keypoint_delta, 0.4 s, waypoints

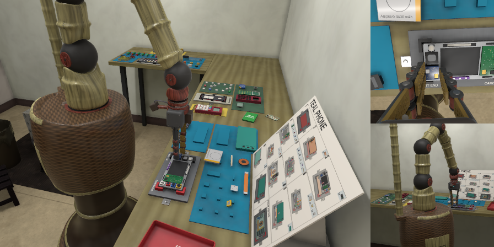R -17 532 704, 0 100 0, -24 0 -97, 25. Camera 577, 1 51 86, 100 -2 0

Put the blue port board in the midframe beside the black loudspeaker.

R501508499498500496501500505
